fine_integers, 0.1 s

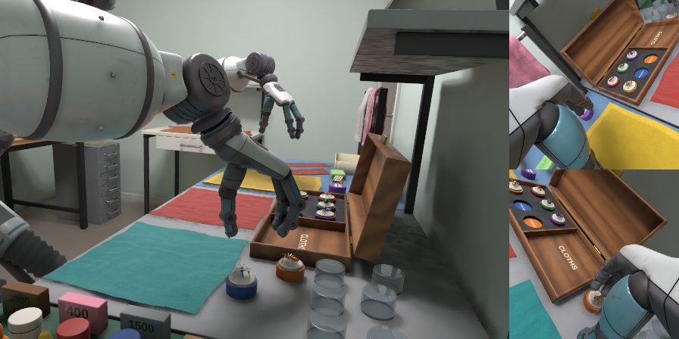R 637 -267 871, 0 0 -100, 93 36 0, 66, tips 21 15 154, 30 101 155, 6 101 155. L 678 376 967, 0 0 -100, -77 64 0, 119, tips 22 14 152, 30 -130 154, 6 -130 154. Camera 648 -844 1096, -3 98 -22, 100 5 6
63674,-26678,87142,17779,25898,88,6600,2106,1479,15350,3008,10101,15480,559,10138,15499,67835,37563,96651,-13288,28428,-8,11900,2156,1352,15195,2991,-12966,15357,581,-13018,15446

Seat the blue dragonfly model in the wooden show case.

62624,-30388,86542,17902,25847,-39,6584,2124,1507,15352,3004,10123,15481,555,10151,15499,67841,37557,96657,-13289,28427,16,11900,2156,1352,15195,2991,-12966,15357,581,-13018,15446
